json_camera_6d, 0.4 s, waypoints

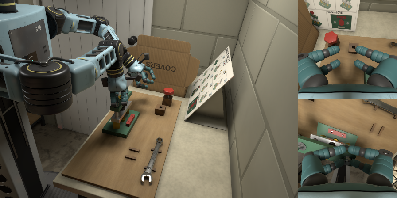R -104 25 807, 9 84 53, 5 53 -85, 3, tips 19 -10 106, 19 9 105, -19 14 108, -19 -15 108. L 17 -67 970, 70 67 24, -19 50 -84, 30, tips 19 23 109, 19 -23 109, -19 -24 109, -19 24 109. Base. Camera 1443, 7 -85 -52
{"right": {"position": [-0.104, 0.025, 0.807], "rotation": [0.994, -0.107, -0.004, 0.054, 0.532, -0.845], "gripper": 0.003, "thumb": [0.019, -0.010, 0.106], "index": [0.019, 0.009, 0.105], "middle": [-0.019, 0.014, 0.108], "ring": [-0.019, -0.015, 0.108]}, "left": {"position": [0.017, -0.067, 0.970], "rotation": [0.686, -0.547, -0.479, -0.187, 0.505, -0.843], "gripper": 0.030, "thumb": [0.019, 0.023, 0.109], "index": [0.019, -0.023, 0.109], "middle": [-0.019, -0.024, 0.109], "ring": [-0.019, 0.024, 0.109]}, "base": [0.000, 0.000, 0.000]}

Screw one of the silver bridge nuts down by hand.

{"right": {"position": [-0.115, 0.035, 0.790], "rotation": [0.472, 0.339, -0.814, -0.882, 0.185, -0.434], "gripper": 0.003, "thumb": [0.019, -0.010, 0.107], "index": [0.019, 0.009, 0.105], "middle": [-0.019, 0.009, 0.105], "ring": [-0.019, -0.009, 0.105]}, "left": {"position": [0.017, -0.067, 0.971], "rotation": [0.686, -0.547, -0.479, -0.187, 0.504, -0.843], "gripper": 0.029, "thumb": [0.019, 0.022, 0.109], "index": [0.019, -0.023, 0.109], "middle": [-0.019, -0.023, 0.109], "ring": [-0.019, 0.023, 0.109]}, "base": [0.000, 0.000, 0.000]}
